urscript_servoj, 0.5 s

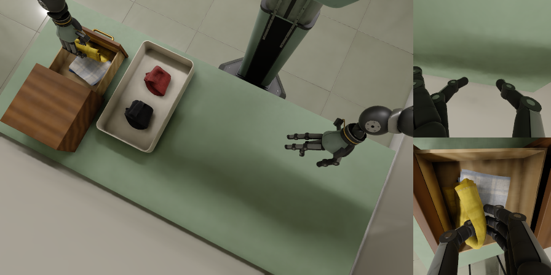R joints 74 78 -121 65 -31 15 88, 423 -691 896, 23 0 -97, 97 0 23, 0, tips 0 -7 143, 23 11 147, 0 10 146, -23 8 147. L joints 11 79 -42 133 -39 -38 23, 426 296 1002, 49 -13 -86, 4 99 -13, 52, tips 0 36 145, 23 -102 129, 0 -34 147, -23 -103 129. Torso joints 908. Base. Camera 622 -5 1783, -12 -6 -99, -46 89 0
servoj([1.2995, 1.3630, -2.1190, 1.1425, -0.5421, 0.2668, 1.5338]) # right
rq_move(255) # right
set_thumb([0.000, -0.007, 0.143]) # right
set_index([0.023, 0.011, 0.147]) # right
set_middle([0.000, 0.010, 0.146]) # right
set_ring([-0.023, 0.008, 0.147]) # right
servoj([0.1987, 1.3854, -0.7415, 2.3129, -0.6721, -0.6671, 0.4101]) # left
rq_move(151) # left
set_thumb([0.000, 0.036, 0.145]) # left
set_index([0.023, -0.102, 0.129]) # left
set_middle([0.000, -0.034, 0.147]) # left
set_ring([-0.023, -0.103, 0.129]) # left
set_torso([0.908])
set_base([0.000, 0.000, 0.0000])

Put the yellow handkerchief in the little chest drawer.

servoj([1.2360, 1.2586, -2.1076, 1.0173, -0.5056, 0.3200, 1.5726]) # right
set_thumb([0.000, 0.004, 0.137]) # right
set_index([0.023, 0.011, 0.146]) # right
set_middle([0.000, -0.003, 0.140]) # right
set_ring([-0.023, 0.007, 0.146]) # right
rq_move(148) # left
set_middle([0.000, -0.034, 0.146]) # left
